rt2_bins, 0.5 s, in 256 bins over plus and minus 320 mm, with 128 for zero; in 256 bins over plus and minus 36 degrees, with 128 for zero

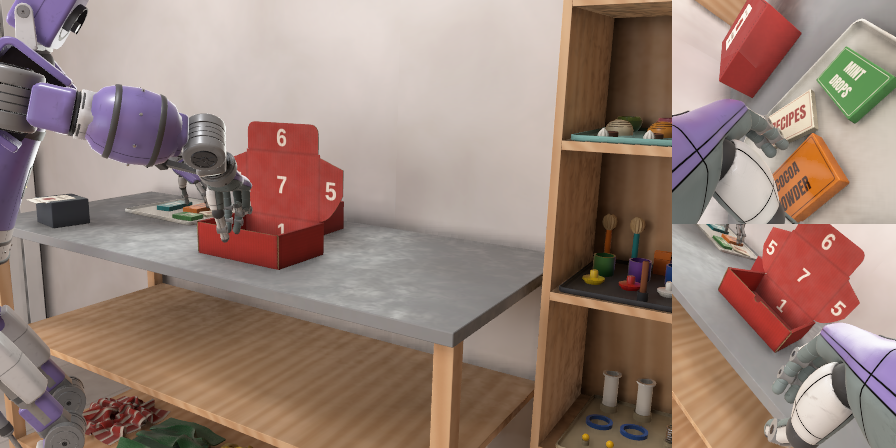R 404 -401 153, 9 15 -99, 52 84 17, 24, tips 15 27 124, 24 67 125, 6 66 125, -10 41 66. L 494 553 34, 26 18 -95, -63 78 -2, 82, tips 15 2 124, 24 -95 126, 6 -95 125, -10 -41 66. Base. Camera 167 -1618 433, 34 92 -21, 94 -34 1

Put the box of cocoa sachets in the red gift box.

0 128 128 128 128 128 128 193 128 128 128 128 128 128 128 128 128 128 128 128 128 128 124 128 128 128 40 128 127 128 128 128 128 128 129 128 128 128 128 128 128 128
